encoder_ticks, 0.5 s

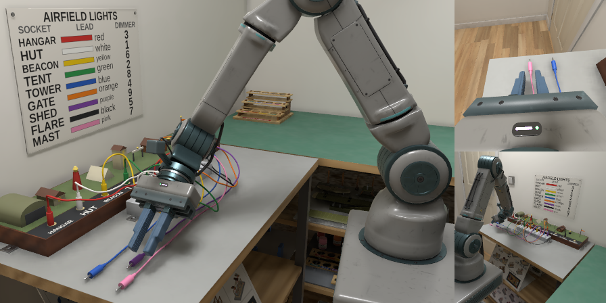R joints -10 27 6 122 83 45 41, 483 286 47, 9 79 -61, 99 -11 0, 21. Torso joints 391. Base. Camera 138 847 426, 31 -90 -31, -94 -33 0
1934,2354,2119,3437,2996,2561,2512,21,391,0,0,2048

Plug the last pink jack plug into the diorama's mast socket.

1910,2386,2138,3416,3033,2530,2498,21,391,0,0,2048
